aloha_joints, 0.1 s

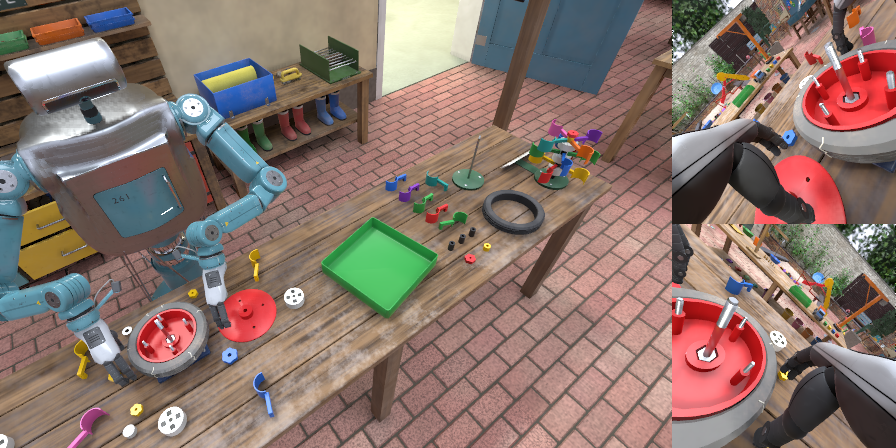R joints 39 38 -38 118 22 -87 48, 516 -211 78, 0 0 -100, 100 -4 0, 80, tips 15 -1 125, 24 95 126, 7 94 125. L joints 57 24 -63 106 26 -80 48, 524 47 71, 0 0 -100, -95 31 0, 80, tips 15 1 124, 24 -94 126, 6 -94 125. Torso joints 240. Base. Camera 1154 19 946, -58 38 -72, 59 81 -4
[1.003, 0.412, -1.095, 1.847, 0.449, -1.398, 0.839, 0.84, 0.015, 0.001, 0.124, 0.024, -0.094, 0.126, 0.006, -0.094, 0.125, 0.684, 0.666, -0.665, 2.057, 0.387, -1.518, 0.840, 0.84, 0.015, -0.001, 0.125, 0.024, 0.095, 0.126, 0.007, 0.094, 0.125, 0.240, 0.000, 0.000, 0.000]

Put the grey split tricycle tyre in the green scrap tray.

[1.011, 0.306, -1.100, 1.831, 0.340, -1.559, 0.997, 0.84, 0.015, 0.001, 0.124, 0.024, -0.094, 0.126, 0.006, -0.094, 0.125, 0.670, 0.666, -0.671, 2.048, 0.372, -1.497, 0.842, 0.84, 0.015, -0.001, 0.125, 0.024, 0.095, 0.125, 0.006, 0.094, 0.125, 0.240, 0.000, 0.000, 0.000]
